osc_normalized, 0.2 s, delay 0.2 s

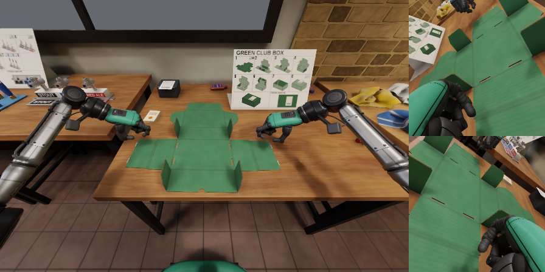R 548 -246 55, 3 13 -99, 26 96 13, 17, tips 17 24 107, 17 70 108, 6 43 75, -10 40 66, -21 39 60. L 559 254 55, 4 -12 -99, -21 97 -12, 17, tips 17 -24 106, 17 -69 108, 6 -44 75, -10 -40 66, -22 -39 60. Base. Head 0 32. Camera 183 0 439, 71 0 -70, 0 -100 0

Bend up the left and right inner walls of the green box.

[-0.014, -0.026, -0.140, 0.000, 0.000, 0.000, 0.64, 0.000, 0.000, 0.000, 0.000, 0.000, 0.000, 0.000, 0.000, 0.000, 0.000, 0.000, 0.000, 0.000, 0.000, 0.000, -0.015, 0.030, -0.139, 0.000, 0.006, -0.005, 0.63, 0.000, 0.000, 0.000, 0.000, 0.000, 0.000, 0.000, 0.000, 0.000, 0.000, 0.000, 0.000, 0.000, 0.000, 0.000, 0.000, 0.000, 0.000, 0.000, 0.000]
